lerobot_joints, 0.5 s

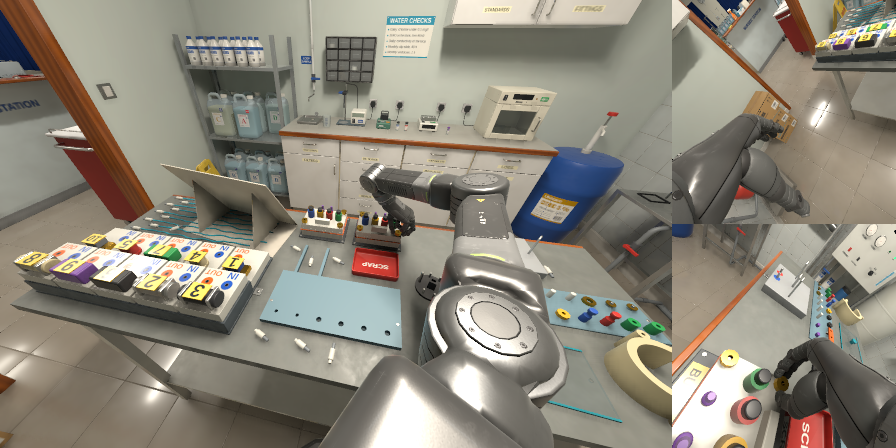R joints 83 79 -97 69 73 -106 145, 295 -670 75, 0 0 -100, -91 -41 0, 17, tips 10 32 123, 25 60 124, 8 68 126, -10 40 60, -21 40 54. L joints 66 108 -21 100 107 -95 4, 260 520 430, 0 0 -100, -100 0 0, 96, tips 15 12 123, 21 -106 124, 4 -106 125, -13 -107 122, -28 -104 102. Torso joints 330. Base. Head -48 38. Camera 56 -67 584, 52 -59 -62, -74 -67 1
{"right_j1.pos": 82.8, "right_j2.pos": 78.6, "right_j3.pos": -96.8, "right_j4.pos": 68.8, "right_j5.pos": 72.9, "right_j6.pos": -106.1, "right_j7.pos": 145.2, "right_grip.pos": 18, "right_thumb_x.pos": 9.5, "right_thumb_y.pos": 31.9, "right_thumb_z.pos": 123.3, "right_index_x.pos": 24.6, "right_index_y.pos": 59.7, "right_index_z.pos": 124.5, "right_middle_x.pos": 8.4, "right_middle_y.pos": 67.8, "right_middle_z.pos": 125.8, "right_ring_x.pos": -9.6, "right_ring_y.pos": 40.1, "right_ring_z.pos": 59.8, "right_little_x.pos": -21.4, "right_little_y.pos": 40.3, "right_little_z.pos": 53.7, "left_j1.pos": 66.1, "left_j2.pos": 108.2, "left_j3.pos": -20.8, "left_j4.pos": 100.3, "left_j5.pos": 107.3, "left_j6.pos": -95.4, "left_j7.pos": 3.6, "left_grip.pos": 100, "left_thumb_x.pos": 15.1, "left_thumb_y.pos": 12.0, "left_thumb_z.pos": 123.1, "left_index_x.pos": 21.1, "left_index_y.pos": -105.7, "left_index_z.pos": 124.2, "left_middle_x.pos": 4.0, "left_middle_y.pos": -106.2, "left_middle_z.pos": 125.3, "left_ring_x.pos": -12.5, "left_ring_y.pos": -106.9, "left_ring_z.pos": 121.5, "left_little_x.pos": -28.1, "left_little_y.pos": -104.4, "left_little_z.pos": 102.2, "t1.pos": 329.6, "forward.pos": 0.0, "left.pos": 0.0, "turn_left.pos": 0.0, "pan.pos": -48.2, "tilt.pos": 37.6}

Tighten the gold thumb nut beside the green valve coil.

{"right_j1.pos": 82.7, "right_j2.pos": 78.7, "right_j3.pos": -96.8, "right_j4.pos": 69.1, "right_j5.pos": 73.1, "right_j6.pos": -106.2, "right_j7.pos": 145.1, "right_grip.pos": 31, "right_thumb_x.pos": 14.5, "right_thumb_y.pos": 25.1, "right_thumb_z.pos": 124.2, "right_index_x.pos": 23.4, "right_index_y.pos": 69.8, "right_index_z.pos": 125.9, "right_middle_x.pos": 6.9, "right_middle_y.pos": 69.0, "right_middle_z.pos": 125.8, "right_ring_x.pos": -9.5, "right_ring_y.pos": 41.2, "right_ring_z.pos": 64.5, "right_little_x.pos": -21.4, "right_little_y.pos": 39.3, "right_little_z.pos": 57.7, "left_j1.pos": 66.0, "left_j2.pos": 108.2, "left_j3.pos": -20.7, "left_j4.pos": 100.3, "left_j5.pos": 107.3, "left_j6.pos": -95.5, "left_j7.pos": 3.7, "left_grip.pos": 100, "left_thumb_x.pos": 15.1, "left_thumb_y.pos": 12.0, "left_thumb_z.pos": 123.1, "left_index_x.pos": 21.1, "left_index_y.pos": -105.6, "left_index_z.pos": 124.2, "left_middle_x.pos": 4.0, "left_middle_y.pos": -106.2, "left_middle_z.pos": 125.3, "left_ring_x.pos": -12.5, "left_ring_y.pos": -106.9, "left_ring_z.pos": 121.5, "left_little_x.pos": -28.1, "left_little_y.pos": -104.4, "left_little_z.pos": 102.2, "t1.pos": 329.6, "forward.pos": 0.0, "left.pos": -0.1, "turn_left.pos": 0.0, "pan.pos": -48.1, "tilt.pos": 37.5}
